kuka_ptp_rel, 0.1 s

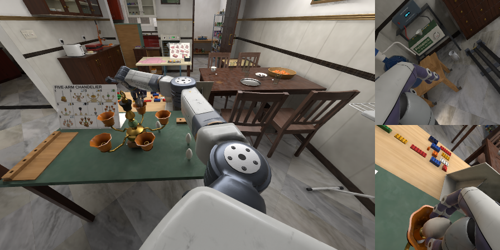R joints 93 49 -93 51 59 -78 72, 684 -559 973, 0 3 -100, 39 -92 -3, 27, tips 14 25 124, 24 67 126, 6 67 126, -10 43 56, -22 42 51. L joints 128 98 -104 112 66 -83 42, 449 551 1076, 8 4 -100, -86 -50 -9, 96, tips 15 10 124, 24 -101 126, 6 -104 125, -10 -40 66, -22 -39 59. Torso joints 651. Base. Head -63 40. Camera 89 -75 1373, 35 -68 -64, -89 -46 0

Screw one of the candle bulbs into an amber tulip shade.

R: PTP_REL {A1 -0.03, A2 -0.18, A3 0.02, A4 -0.25, A5 -0.06, A6 -0.14, A7 0.31}
R: GRIP(13.5)
R: SET_thumb({thumb_x -1.5, thumb_y -9.7, thumb_z 2.6})
R: SET_index({index_x 1.3, index_y 5.5, index_z 1.5})
R: SET_middle({middle_x 0.0, middle_y 5.0, middle_z 1.5})
